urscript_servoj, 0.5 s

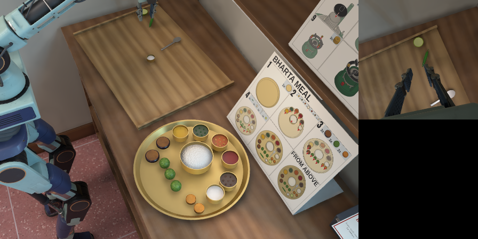R joints -2 64 37 65 -22 53 -57, 620 308 91, -1 28 -96, 100 -1 -1, 39. Torso joints 407. Base. Camera 181 -1020 1151, 25 56 -79, 91 -41 -1
servoj([-0.0405, 1.1136, 0.6534, 1.1355, -0.3808, 0.9291, -1.0021])
rq_move(182)
set_torso([0.407])
set_base([0.000, 0.000, 0.0000])

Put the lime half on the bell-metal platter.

servoj([-0.2711, 1.3077, 0.6461, 0.6969, -0.3713, 1.0871, -0.9940])
rq_move(183)
set_base([0.000, 0.000, 0.0003])
